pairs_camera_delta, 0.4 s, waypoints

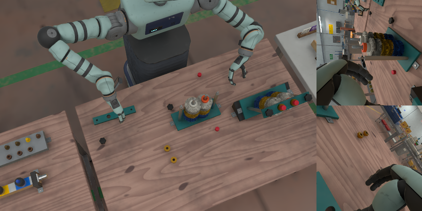R -188 43 1560, -7 44 89, 51 79 -35, 51, tips 13 8 105, 18 71 106, 3 71 106. L 365 -119 1493, 29 79 54, 83 -49 26, 51, tips 12 -8 104, 18 -71 105, 3 -72 105. Base. Camera 1525, -1 -39 -92

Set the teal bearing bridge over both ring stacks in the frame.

R: position x=-31 y=-6 z=+47 rotation rx=+3.3 ry=+9.2 rz=+8.8 grip=+1 thumb thumb_x=+0 thumb_y=+1 thumb_z=+0 index index_x=+0 index_y=+0 index_z=+0 middle middle_x=+0 middle_y=+0 middle_z=+0 | L: position x=+0 y=+0 z=+0 grip=+1 thumb thumb_x=+0 thumb_y=+0 thumb_z=+0 index index_x=+0 index_y=-1 index_z=+0 middle middle_x=+0 middle_y=-1 middle_z=+0 | base forward=+0 left=+0 turn_left=+0.0
